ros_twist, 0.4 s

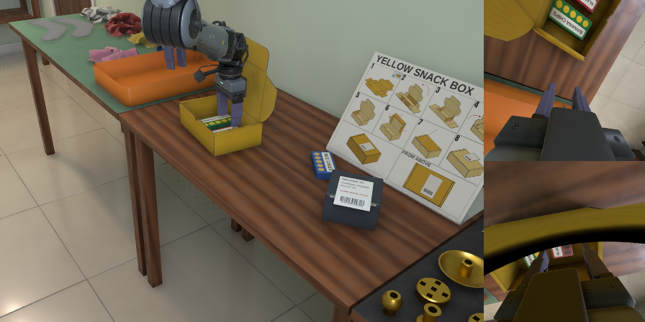R 267 -47 75, 0 0 -100, 1 -100 0, 67. L 211 194 162, 0 -15 -99, -94 -33 6, 36. Base. Camera -334 -1101 666, 45 73 -52, 86 -51 4

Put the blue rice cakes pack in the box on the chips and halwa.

right_twist: {linear: {x: -0.002, y: -0.193, z: 0.069}, angular: {x: 0.01, y: -0.01, z: 0.51}}
right_gripper: {position: 0.080}
left_twist: {linear: {x: 0.000, y: 0.000, z: 0.000}, angular: {x: 0.00, y: 0.00, z: 0.00}}
left_gripper: {position: 0.036}
cmd_vel: {linear: {x: 0.000, y: 0.000}, angular: {z: 0.000}}
